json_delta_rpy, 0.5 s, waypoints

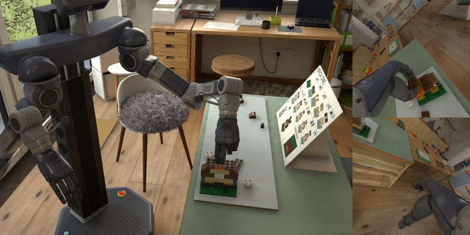R 335 -330 894, 0 0 -100, 100 1 0, 96, tips 15 -12 123, 21 106 124, 4 106 125, -13 107 122, -28 104 102. L 602 95 900, -1 1 -100, -53 85 1, 27, tips 15 -26 124, 24 -67 125, 6 -67 125, -10 -43 56, -22 -42 51. Base. Camera 1083 -692 1601, -56 65 -51, 76 65 0

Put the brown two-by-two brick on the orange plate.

{"right": {"position": {"x": -0.4, "y": 0.6, "z": 0.4}}, "left": {"position": {"x": 2.5, "y": -0.5, "z": -1.5}, "rotation": {"roll": -0.3, "pitch": -0.5, "yaw": 0.1}, "grip": 0.12, "thumb": {"thumb_x": 1.5, "thumb_y": -16.8, "thumb_z": -4.4}, "index": {"index_x": -1.0, "index_y": 8.4, "index_z": -2.0}, "middle": {"middle_x": -0.6, "middle_y": 8.4, "middle_z": -2.9}, "ring": {"ring_x": -0.1, "ring_y": -0.2, "ring_z": -0.1}, "little": {"little_x": 0.4, "little_y": 0.0, "little_z": -0.1}}, "base": {"forward": 0.0, "left": 0.1, "turn_left": 0.0}}
